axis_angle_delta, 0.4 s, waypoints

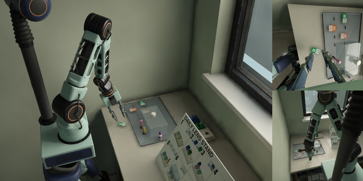R 288 231 74, 27 0 -96, 95 16 26, 37. Base. Camera 63 -978 1110, 22 79 -58, 96 -29 -4

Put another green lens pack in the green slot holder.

position: -0.5 0.4 -0.5; rotation: -0.56 -0.16 0.81 32.9
base: 0.0 0.0 0.0
